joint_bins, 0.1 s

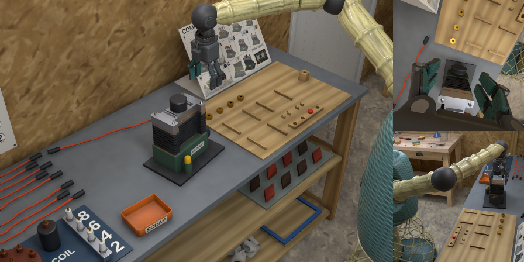R joints 119 33 72 89 -66 -90 -22, 791 -116 243, 0 -1 -100, -96 26 0, 84. Torso joints 503. Camera 92 1217 1197, 38 -69 -62, -88 -48 -1

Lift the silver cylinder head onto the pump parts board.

129 119 130 121 131 127 128 192 128
